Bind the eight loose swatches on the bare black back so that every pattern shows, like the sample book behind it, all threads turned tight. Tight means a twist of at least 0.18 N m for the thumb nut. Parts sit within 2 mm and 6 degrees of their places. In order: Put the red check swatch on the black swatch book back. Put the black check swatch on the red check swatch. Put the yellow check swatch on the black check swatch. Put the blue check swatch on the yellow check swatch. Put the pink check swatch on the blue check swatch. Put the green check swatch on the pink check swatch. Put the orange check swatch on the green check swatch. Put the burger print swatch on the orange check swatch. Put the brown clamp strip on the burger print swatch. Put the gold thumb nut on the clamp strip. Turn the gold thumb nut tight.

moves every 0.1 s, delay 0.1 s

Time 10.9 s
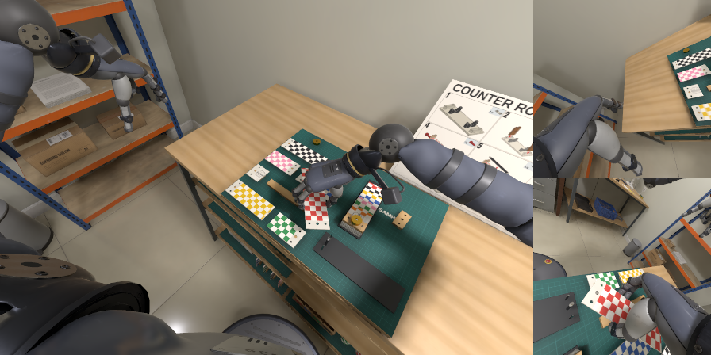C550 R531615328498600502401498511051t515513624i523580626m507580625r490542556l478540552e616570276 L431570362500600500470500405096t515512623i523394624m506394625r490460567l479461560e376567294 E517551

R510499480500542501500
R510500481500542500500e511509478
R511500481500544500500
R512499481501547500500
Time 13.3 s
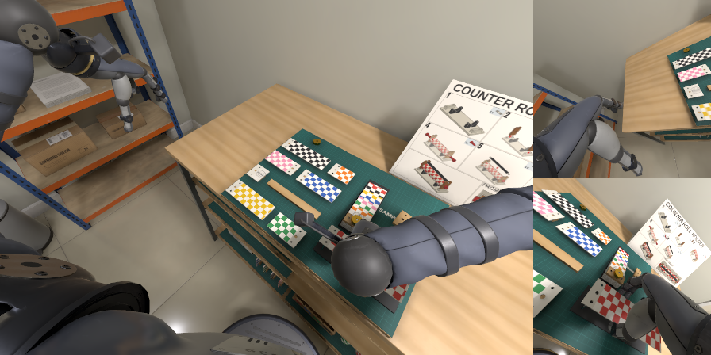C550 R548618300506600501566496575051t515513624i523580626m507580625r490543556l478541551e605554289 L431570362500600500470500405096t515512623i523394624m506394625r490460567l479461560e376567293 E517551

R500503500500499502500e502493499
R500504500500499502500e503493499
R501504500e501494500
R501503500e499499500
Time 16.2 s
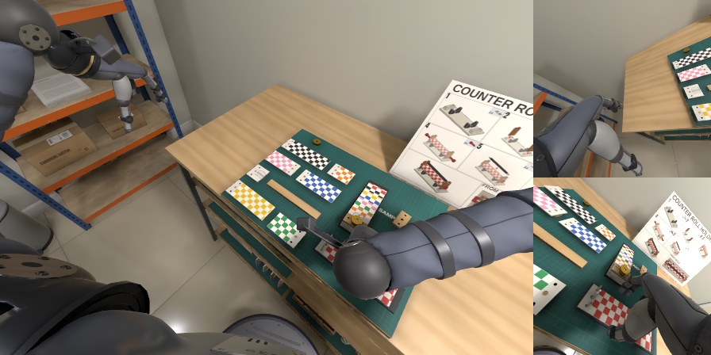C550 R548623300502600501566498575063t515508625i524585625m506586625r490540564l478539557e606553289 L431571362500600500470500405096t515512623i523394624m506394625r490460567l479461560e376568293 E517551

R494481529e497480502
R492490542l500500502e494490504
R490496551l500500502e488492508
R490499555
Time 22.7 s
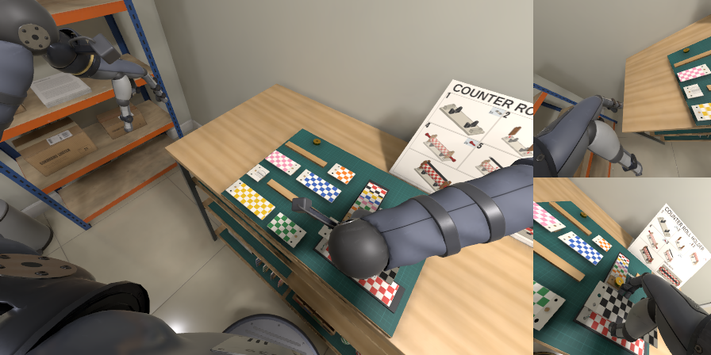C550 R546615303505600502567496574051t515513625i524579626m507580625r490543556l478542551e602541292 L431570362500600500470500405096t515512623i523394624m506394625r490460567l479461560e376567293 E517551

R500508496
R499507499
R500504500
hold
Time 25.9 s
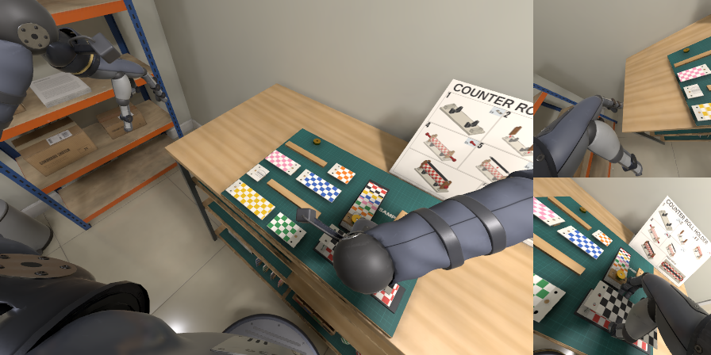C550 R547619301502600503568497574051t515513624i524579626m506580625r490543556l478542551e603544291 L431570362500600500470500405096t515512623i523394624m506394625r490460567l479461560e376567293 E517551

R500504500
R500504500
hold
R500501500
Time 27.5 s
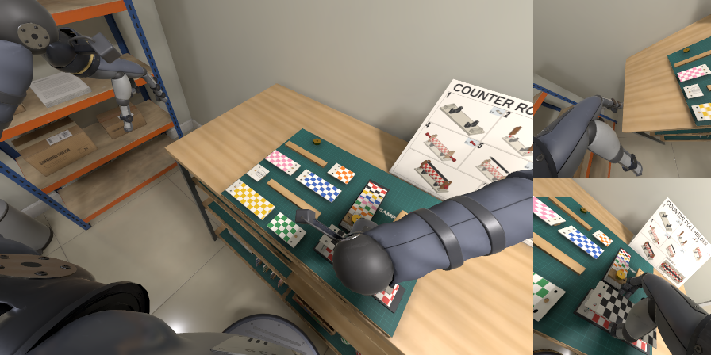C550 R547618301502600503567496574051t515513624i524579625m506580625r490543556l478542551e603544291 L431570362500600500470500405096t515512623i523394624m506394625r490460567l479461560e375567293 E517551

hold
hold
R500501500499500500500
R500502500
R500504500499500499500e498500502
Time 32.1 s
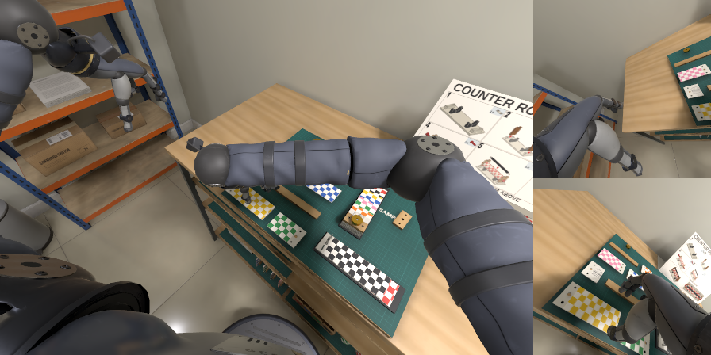C550 R493614340502600501567498574064t514507624i524586625m506586625r490540566l479539560e553557306 L431570362500600500470500405096t515512623i523394624m506394625r490460567l479461560e375566293 E517551

R486511511e483510497
R496507504e497505498
hold
hold
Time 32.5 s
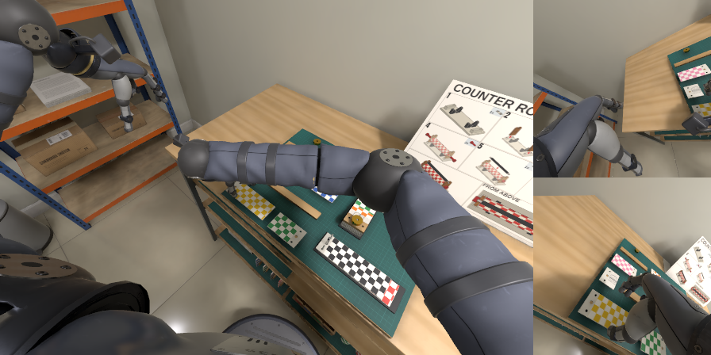C550 R485618346502600501567498574064t514507624i524586625m506586625r490540566l479539560e544562305 L431570362500600500470500405096t515512623i523394624m506394625r490460567l479461560e376567293 E517551

hold
hold
R502500502 L499500500 B499500502
R505500503 L498500499 B497500505
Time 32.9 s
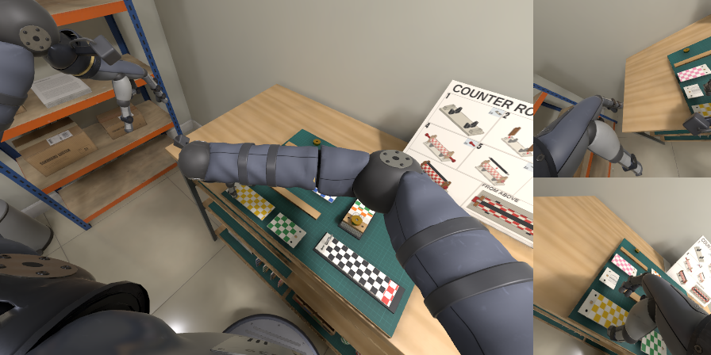C550 R485618346502600501567498574064t514507624i524586625m506586625r490540566l479539560e545562305 L431571362500600500470500405096t515512623i523394624m506394625r490460567l479461560e376567293 E517551

R506499505501501500500 L495500497500499500500 B495500510
R507499506 L493499495500498500500 B494500514
R508499507500502500500 L492499494500498500500e502511499 B492500517
R512500509 L492500496 B490500519
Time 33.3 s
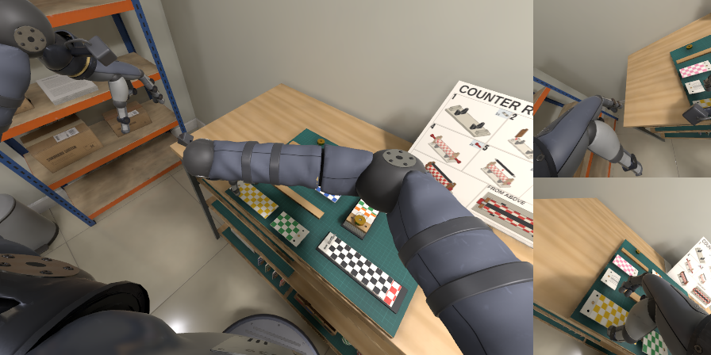C550 R487618348502600502568497574064t514507624i524586625m506586625r490540566l479539560e546562305 L429571361500600500471500404096t515512623i523394624m506394625r490460567l479461560e375569292 E517551

R516500510500503500500 L494500497500499500500 B489500520
R519499511500504500500 L496499497 B490500521
R520500510500504500500 L497499498500499500500 B490500522
R520500510500504500500 L498500499 B489500522
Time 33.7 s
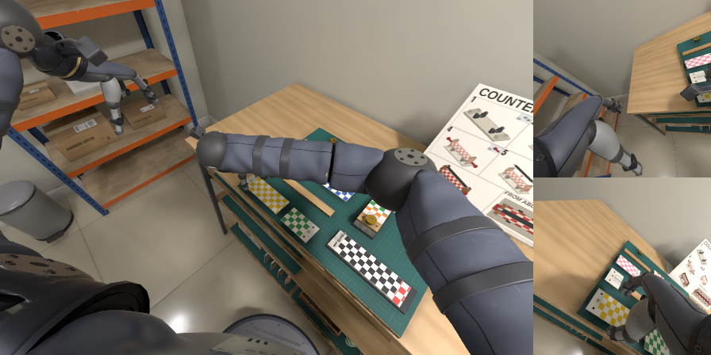C550 R494618352502600502571498571064t514507624i524586625m506586625r490540566l479539560e550562306 L427570360500600500473500404096t515512623i523394624m506394625r490460567l479461560e376572292 E517551

R520500509500504500500 B489500520
R520500508500504500500 L502500500 B491500518
R520500506500503500500e512496501 L504500501 B492500516
R518501505500503500500 L506500503500501501500 B494500513
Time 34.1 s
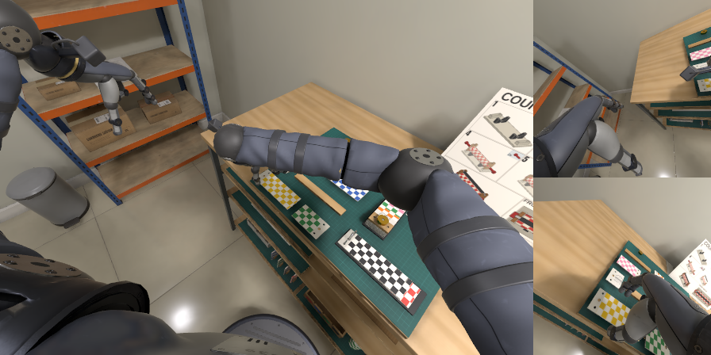C550 R502618356502600502575498566064t514507624i524586625m506586625r490540566l479539560e556562306 L426570360500600500474500404096t515512623i523394624m506394625r490460567l479461560e377572292 E517551

R516500504500503500500 L507500504 B496500509
R513500502500503500500 L507499504500502500500
R510500500 L508500504 B499500501
R508500499500501500500 L509500504500502500500
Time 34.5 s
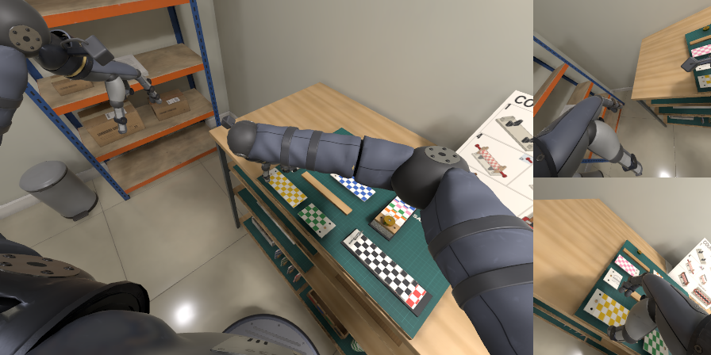C550 R509618358502600502578497563064t514507624i524586625m506586625r490540566l479539560e560561306 L429570361500600500472500404096t515512623i523394624m506394625r490460567l479461560e376570293 E517551

R506500499500501500500 L506500502
R503500499500501500500 L503499501
hold
hold
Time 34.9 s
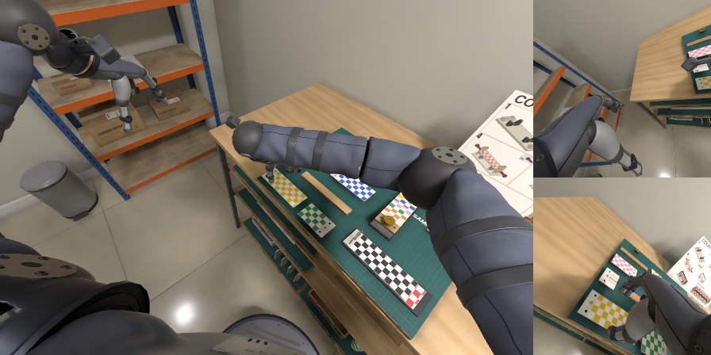C550 R511618357502600502579498562064t514507624i524586625m506586625r490540566l479539560e562561305 L431570362500600500470500405096t515512623i523394624m506394625r490460567l479461560e376567294 E517551

hold
R500499500
hold
hold
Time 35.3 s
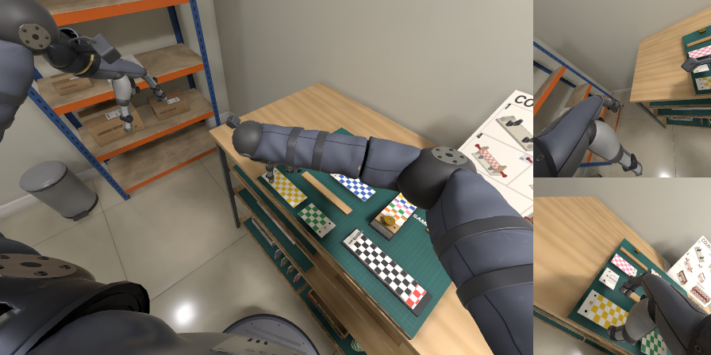C550 R511618357502600501579498562064t514507624i524586625m506586625r490540566l479539560e562561305 L431570362500600500470500405096t515512623i523394624m506394625r490460567l479461560e376567294 E517551

E499500
E484500
E457500
E431500
E421500
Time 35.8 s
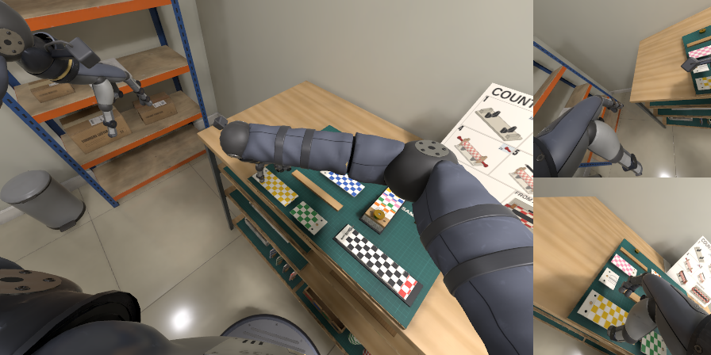C550 R500618358502600502572498569064t514507624i524586625m506586625r490540566l479539560e555561311 L420570355500600500479500402096t515512623i523394624m506394625r490460567l479461560e371567282 E512551

E435500
hold
hold
hold
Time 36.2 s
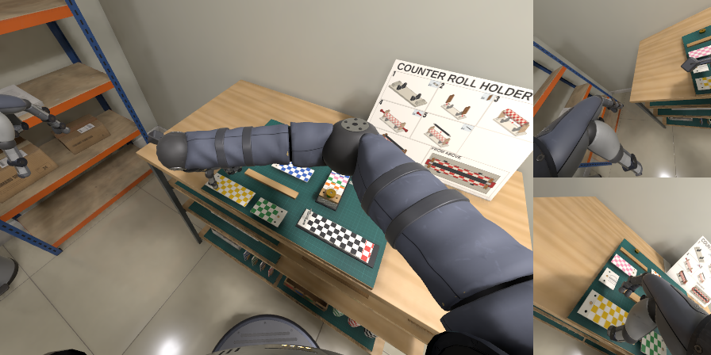C550 R468618354501600502552498585064t514507624i524586625m506586625r490540566l479539560e534561323 L392570330500600500505500400096t515512623i523394624m506394625r490460567l479461560e364567247 E497551

hold
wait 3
R500503500
R499507500
R498513500
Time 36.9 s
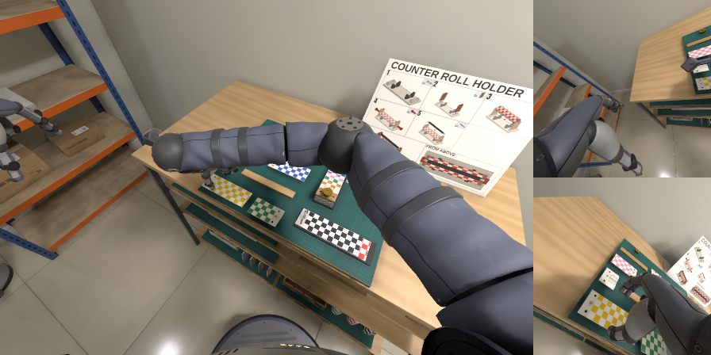C550 R467618353501600502552498586064t514507624i524586625m506586625r490540566l479539560e533561323 L391570329500600500506500400096t515512623i523394624m506394625r490460567l479461560e363567246 E497551

R498517500e497513497
R498515500e498516496
R499509500e499513497
R500504500e500508498
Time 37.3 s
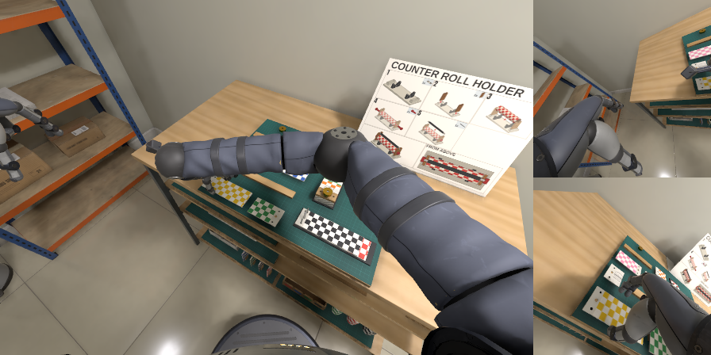C550 R466624353501600502551498586064t514507624i524586625m506586625r490540566l479539560e532566322 L391570329500600500506500400096t515512623i523394624m506394625r490460567l479461560e363567246 E497551

Re500504499
hold
hold
R500502500
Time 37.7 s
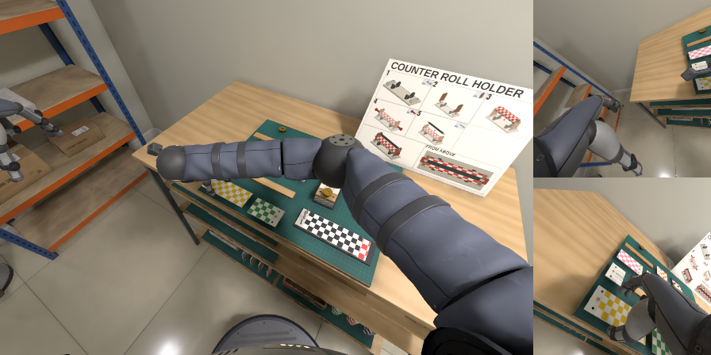C550 R466626353501600502552498586064t514507624i524586625m506586625r490540566l479539560e532568321 L391570329500600500506500400096t515512623i523394624m506394625r490460567l479461560e363567246 E497551

R500505500
R500508500
R501509500
R501508500
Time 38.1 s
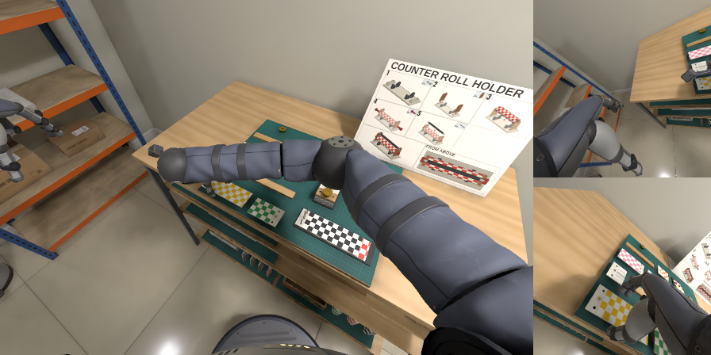C550 R466628354501600502551498586064t514507624i524586625m506586625r490540566l479539560e532570321 L391570329500600500506500400096t515512623i523394624m506394625r490460567l479461560e363567246 E497551

R500506500
R500503500
hold
Rt501505500i500496500m500496500
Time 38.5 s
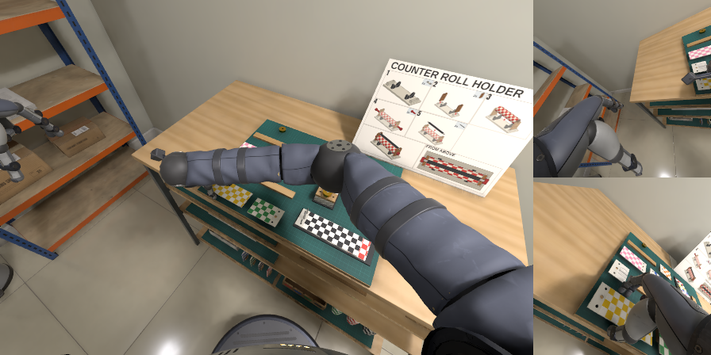C550 R466630354501600502552498586064t514507624i524586625m506586625r490540566l479539560e532571320 L391570329500600500506500400096t515512623i523394624m506394625r490460567l479461560e363567246 E497551

Ri500495500m500495500
R500500500t500505500i500495500m500495500
Rt500505500i500495500m500495500
Ri500495500m500495500
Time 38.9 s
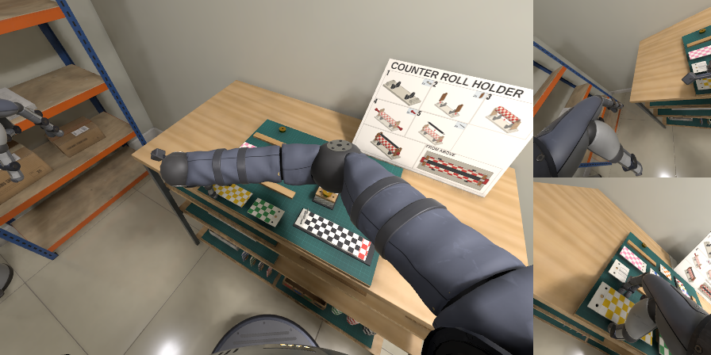C550 R466630354501600502552498586055t515512624i524582625m506582625r490540566l479539560e532571320 L391570329500600500506500400096t515512623i523394624m506394625r490460567l479461560e363567246 E497551

Rt500502500i500499500m500499500
Rt500507500i500498500m500498500r500500499l500501498
Rt501511499i499497500m500497499r500500497l500500497
R500499500t501512499i499495500m500495499l501500497
R500495500t501512498i499493499m500493498r500500497l501500497
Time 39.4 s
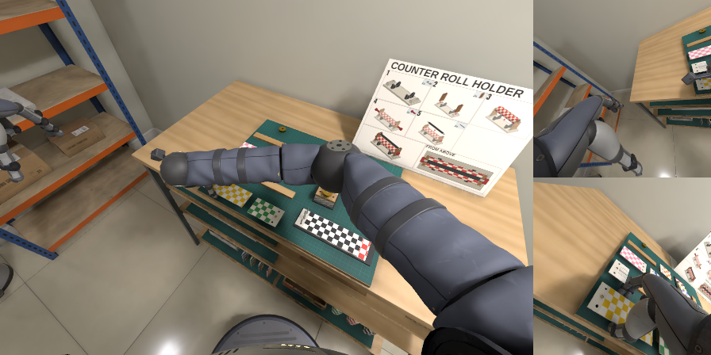C550 R466630354501600502551498586052t515513624i524580626m506580626r490540565l479539558e532571320 L391570329500600500506500400096t515512623i523394624m506394625r490460567l479461560e363567246 E497551

R500488500t501512499r500500497
R501479500r500500497l500500498
R503472499m500494499r500500497l500500498e505482506
R510472495e512484507
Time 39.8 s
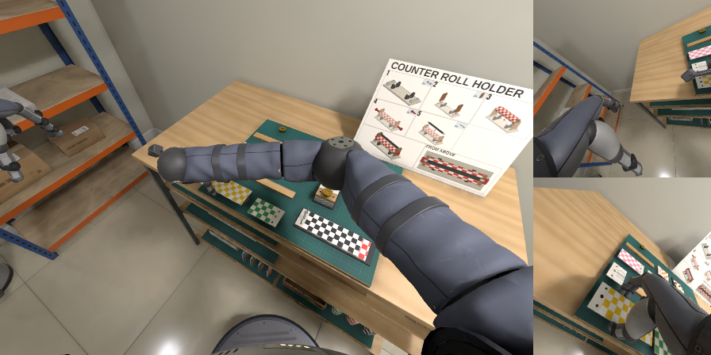C550 R466625354501600502551497586051t515513624i523579625m506580625r490540561l479539555e532569321 L391570329500600500506500400096t515512623i523394624m506394625r490460567l479461560e364567245 E497551

R520477491r500501497l500501498e521489508
R533486485e532495508
R543493481500500499500e540487509
R547497479r499501498l500501498e542475508
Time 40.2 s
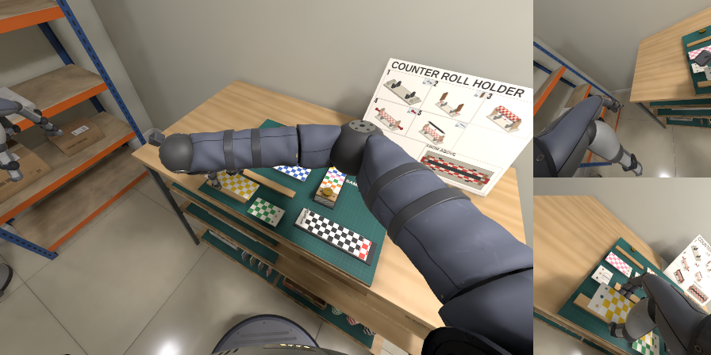C550 R474616350501600502551497586051t515513624i523579625m506580625r490541558l479540553e541563324 L391570329500600500506500400096t515512623i523394624m506394625r490460567l479461560e364567246 E497551

R549500477e539466506
R549500476e538464503
R550500477t500513499r500502499l500501499e540472499
R550499478499500499500e537472496
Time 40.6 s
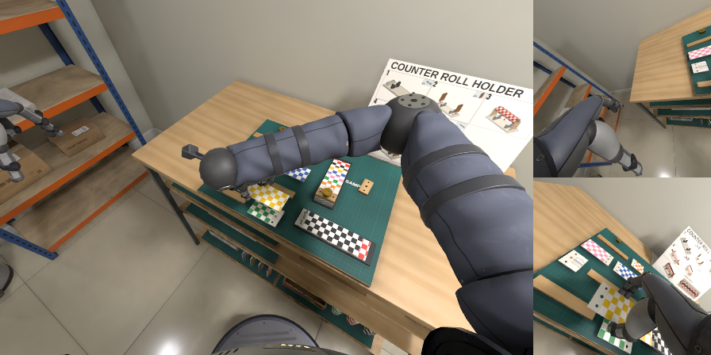C550 R494615340502600503551496586051t515513624i523579625m506580625r490542556l478541551e558551327 L391570329500600500506500400096t515512623i523394624m506394625r490460567l479461560e363567245 E497551

R550500477e532467493
R550500477e536474491
R549499477e538488488
R546500479500500498500e538496488
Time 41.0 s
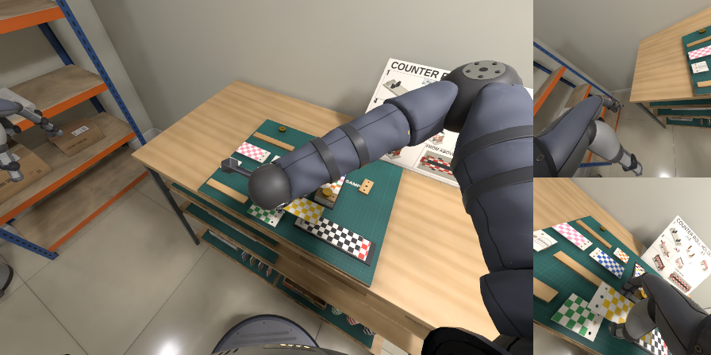C550 R515615331502600503551496586051t515513625i523579625m506580625r490543556l478542550e574540324 L391570329500600500506500400096t515512623i523394624m506394625r490460567l479461560e363567245 E497551

R542501481e534499487
R530503486e527500490
R518505491e516501494
R508507496
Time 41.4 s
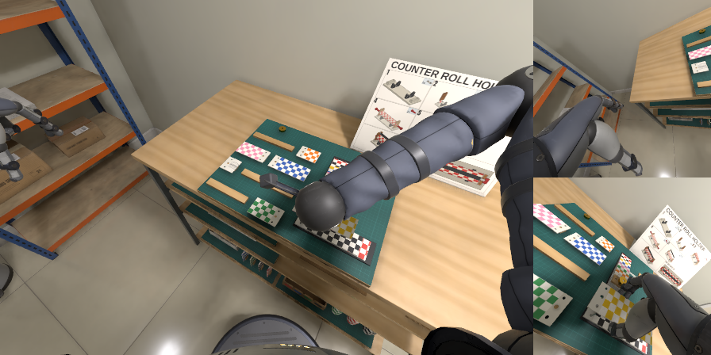C550 R532615323503600503551495586051t515513625i523579625m506580625r490543556l478542550e589538319 L391570329500600500506500400096t515512623i523394624m506394625r490460567l479461560e363567245 E497551

R502508499
R500506501
R500504501
hold
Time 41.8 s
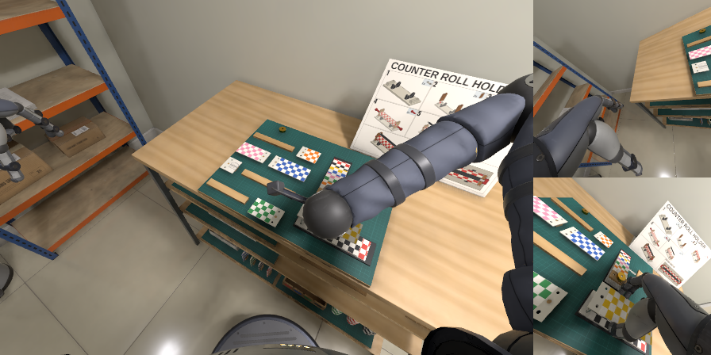C550 R535618322504600503551495586051t515513625i523579625m506580625r490543556l478542550e591540319 L391571329500600500506500400096t515512623i523394624m506394625r490460567l479461560e363567245 E497551

hold
hold
R500501500499501501500
R500502500
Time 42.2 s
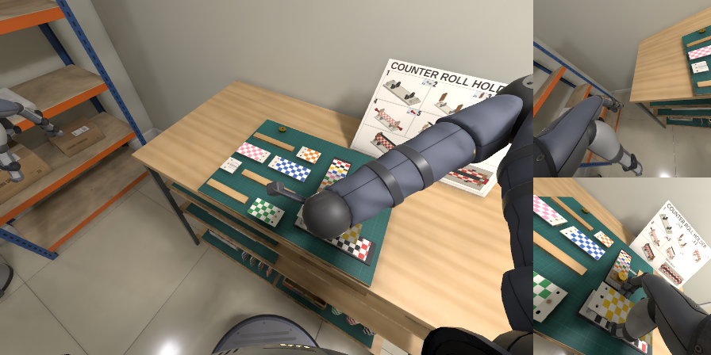C550 R535619322504600503551496586051t515513625i523579625m506580625r490543556l478542550e590541319 L391570329500600500506500400096t515512623i523394624m506394625r490460567l479461560e363567245 E497551

R500503500498500502500
R500503499
R500504499499500501500
R500504500
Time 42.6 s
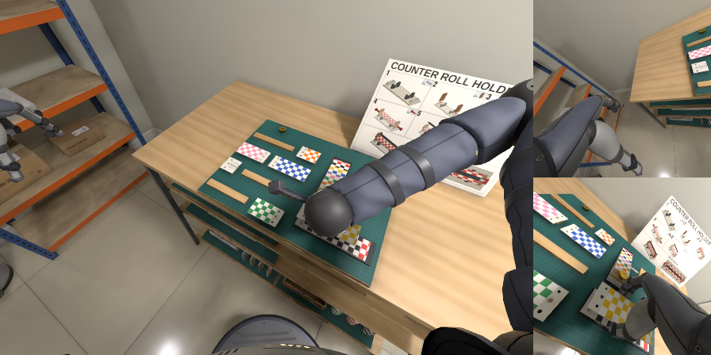C550 R535620322502600501552499586051t515513625i523579625m506580625r490543556l478542550e592541318 L391570329500600500506500400096t515512623i523394624m506394625r490460567l479461560e363567245 E497551

hold
R500501500
hold
hold
hold
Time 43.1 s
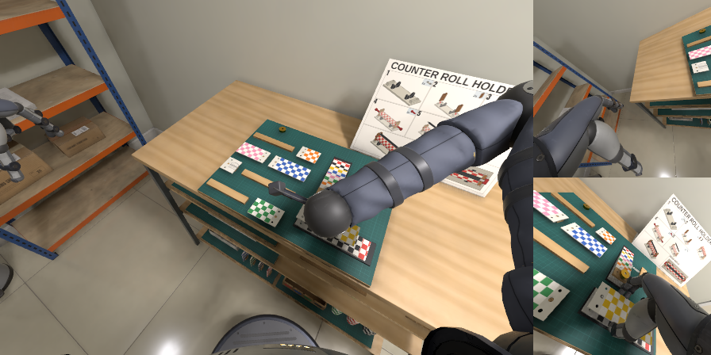C550 R535621322502600500552499586051t515513625i523579625m506580625r490543556l478542550e592542318 L391570329500600500506500400096t515512623i523394624m506394625r490460567l479461560e363567245 E497551

R500502500
R500505500
R501509500
R501512500t502513499i500495500m499494500
R500514500
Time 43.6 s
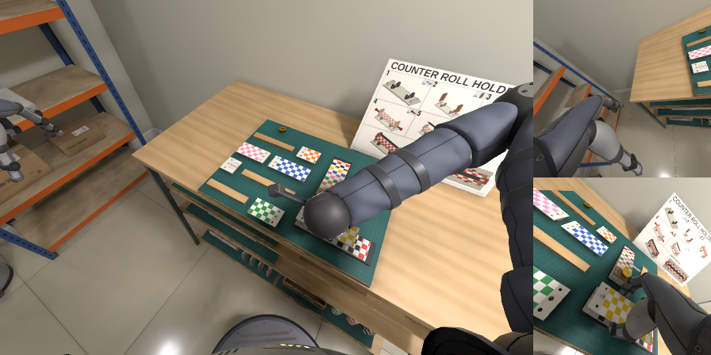C550 R535623322502600500552499586051t515513625i523579625m506580625r490543556l478542550e592544319 L391570329500600500506500400096t515512623i523394624m506394625r490460567l479461560e363567245 E497551

R500514499
R500510500
R500506500t500509499i500495500m500495499
R500503500t500503500i500498500m500498500e497499501
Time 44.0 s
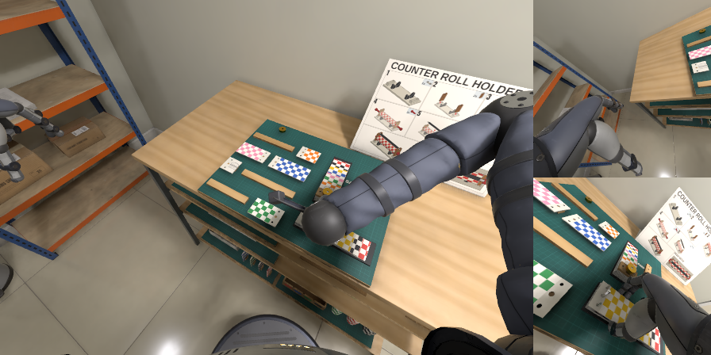C550 R535629322502600500551499586051t516513625i524580626m506580626r490543556l478542550e591548319 L391570329500600500506500400096t515512623i523394624m506394625r490460567l479461560e363567245 E497551

Rt500499500i500501500m500501500
Rt500498500i500502500m500502500
Rt500497500i500504500m500504500
Rt500496500i500504500m500504500
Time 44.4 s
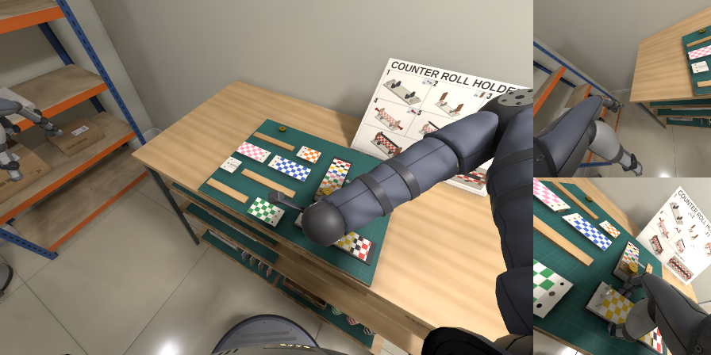C550 R535629322502600500552499586055t515512625i524581626m506581626r490543556l478542550e590547320 L391570329500600500506500400096t515512623i523394624m506394625r490460567l479461560e363567245 E497551

Rt500497500m500504500r500499501l500499501
Ri500501500m500502500r500499502l501497503
R500499500r500498506l500499504
R501495500r500499504l501498504
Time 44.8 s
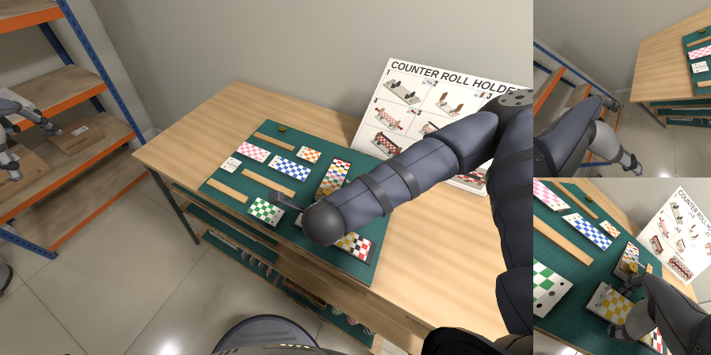C550 R535629322502600500552499586062t515508625i524585626m506586626r490542557l478541552e590547320 L391570329500600500506500400096t515512623i523394624m506394625r490460567l479461560e363567245 E497551

R501488500i500501500m500500499r500497504l501499505
R500478501r500499505
R498471504t500499500m500501500l500501503
R495473513m500501500r500501503l500500502
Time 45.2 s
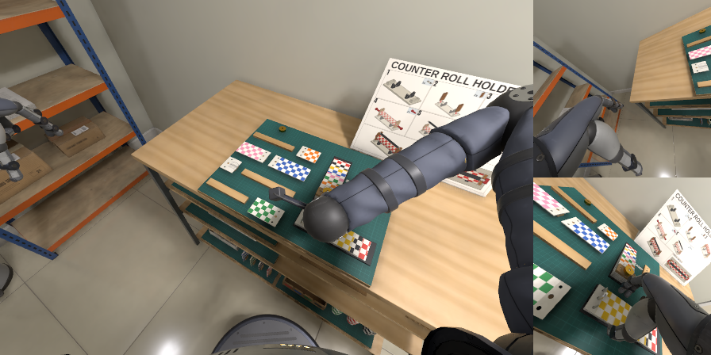C550 R535624322502600500552499586062t515508625i524586626m506585625r490539563l479539557e591544319 L391570329500600500506500400096t515512623i523394624m506394625r490460567l479461560e363567245 E497551

R492480524e498484498
R488489537501500500500r500500501e493486501
R484495546
R482498551
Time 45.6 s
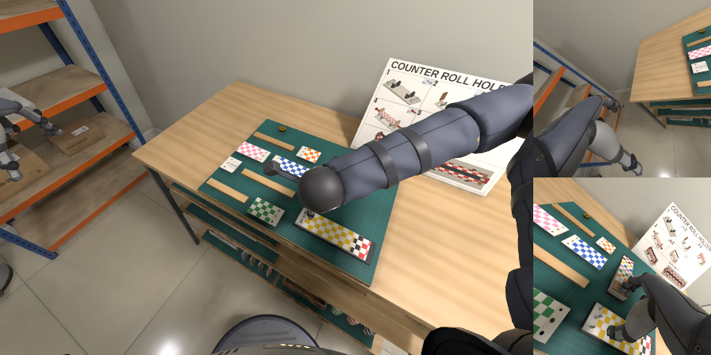C550 R531615332502600501552499586064t515507625i524586626m506586625r490540566l479539559e591537318 L391570329500600500506500400096t515512623i523394624m506394625r490460567l479461560e363567246 E497551

R481499552
R482499552501500500500e481500508
R482499551e477502509
R483500549e478503508
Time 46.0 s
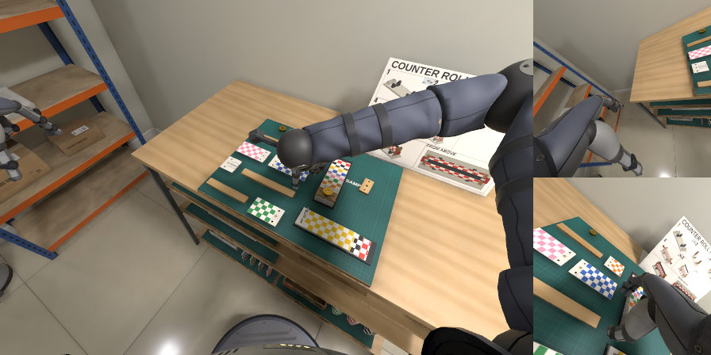C550 R524614354502600501552498586064t515507625i524586626m506586625r490540566l479539559e584537321 L391570329500600500506500400096t515512623i523394624m506394625r490460567l479461560e363567245 E497551

R484503544e476507508
R488509533e481509506
R492515521
R497521510
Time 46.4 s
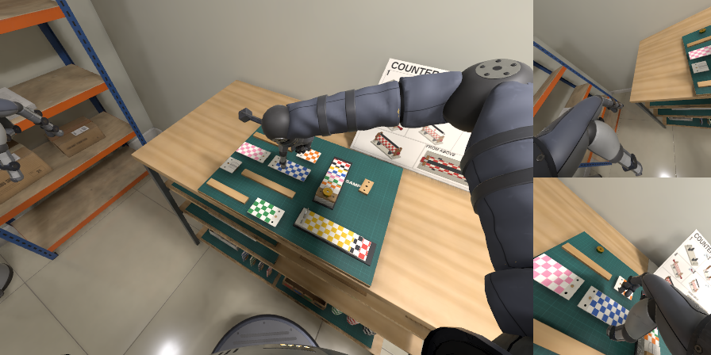C550 R517616372502600501552498586064t515507625i524586626m506586625r490540566l479539559e575540324 L391570329500600500506500400096t515512623i523394624m506394625r490460567l479461560e363567245 E497551

R500521503
R501517500501500501500
R500511499
R500506499501500500500
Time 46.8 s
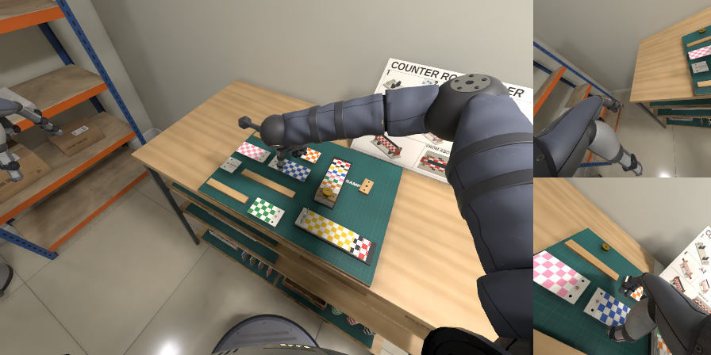C550 R516624375501600502552498586064t515507625i524586626m506586625r490540566l479539559e572545325 L391570329500600500506500400096t515512623i523394624m506394625r490460567l479461560e363567245 E497551

hold
hold
hold
R500502500
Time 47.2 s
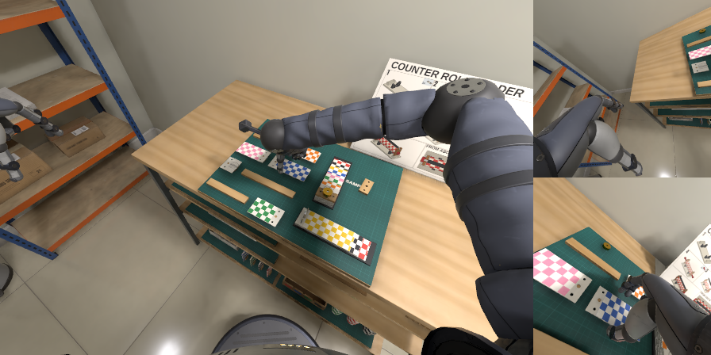C550 R516625375501600502552497586064t515507625i524586626m506586625r490540566l479539559e572546325 L391570329500600500506500400096t515512623i523394624m506394625r490460567l479461560e363567245 E497551

R500504500
R500507500
R500509500
R500509500
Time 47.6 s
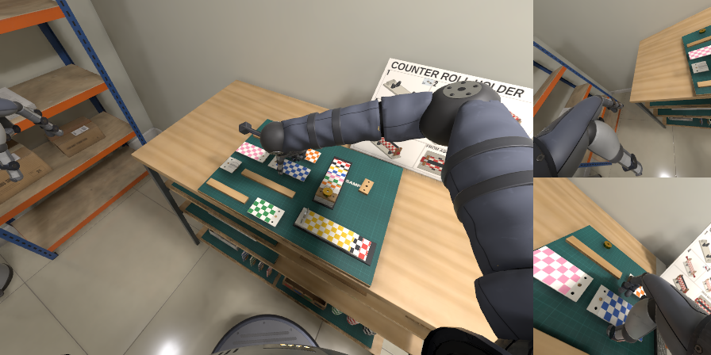C550 R516628375501600502552497586064t515507625i524586626m506586625r490540566l479539559e572547325 L391570329500600500506500400096t515512623i523394624m506394625r490460567l479461560e363567245 E497551

R500506500
hold
hold
Rt500503500i500497500m500496500
Rt500510500i500490500m500495500
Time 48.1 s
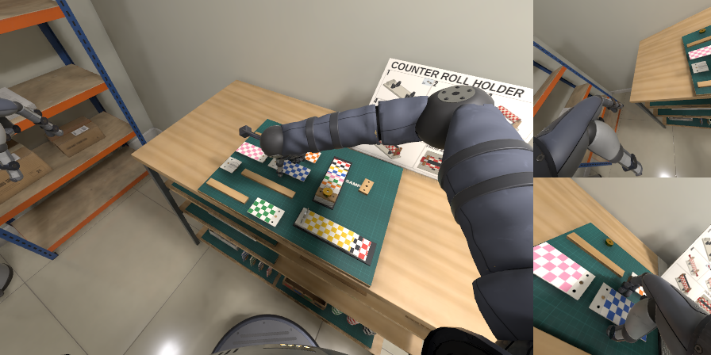C550 R516630375501600502552497586064t515507625i524586626m506586625r490540566l479539559e571549326 L391570329500600500506500400096t515512623i523394624m506394625r490460567l479461560e363567245 E497551

Ri500495500m500495500
Rt500503500i500495500m500495500
Rt500497500i499500500m500495500
Rt500502500i499498500m500499500
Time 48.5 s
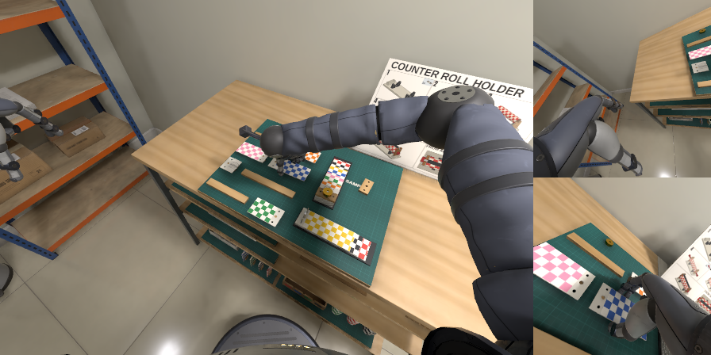C550 R516630375501600502552497586053t515513625i524581626m506582625r490540566l479539559e571549326 L391570329500600500506500400096t515512623i523394624m506394625r490460567l479461560e363567245 E497551

Rt500509499i499497499m500499499r500500498l500501499
Rt501515498i500494499m500498499r500500497l501500497
Rt501512498m500496499l501501497
R501495500t501511498i500492499m500493499r500500497e500495500
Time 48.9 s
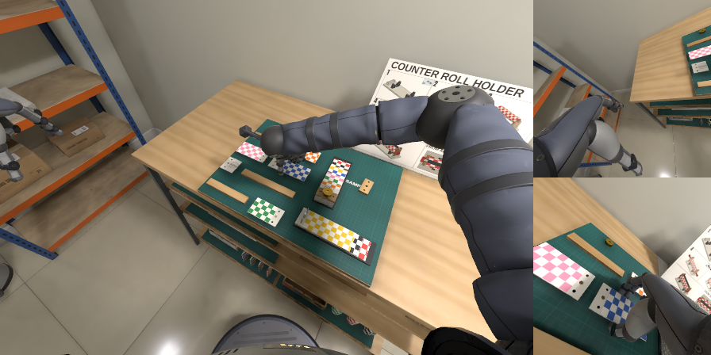C550 R516630375501600502552497586052t515514625i523580625m506581625r490540564l479539558e571549326 L391570329500600500506500400096t515512623i523394624m506394625r490460567l479461560e363567245 E497551

R501488500t500511499r500500497l501500498e500490500
R500477499l500500498e503486499
R501470496t501512499m500495499r500500497l500500498e505482498
R504472488
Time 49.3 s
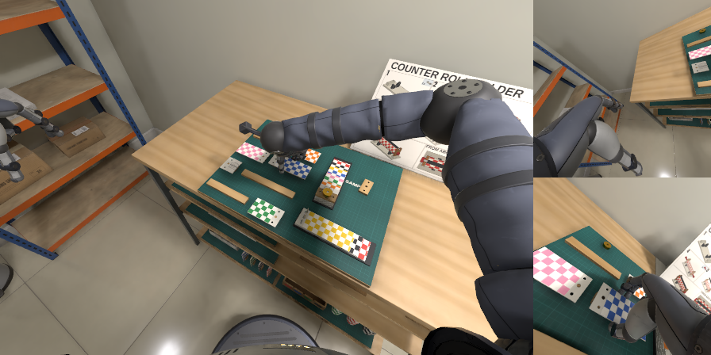C550 R516625375501600503552497586052t515513624i524579625m506580625r490540561l479539555e572546325 L391570329500600500506500400096t515512623i523394624m506394625r490460567l479461560e363567245 E497551

R508478478i499494500r500501497l500501498
R513487465
R516493454500500499500e520492493
R517498449r499501498l500501498e519493493
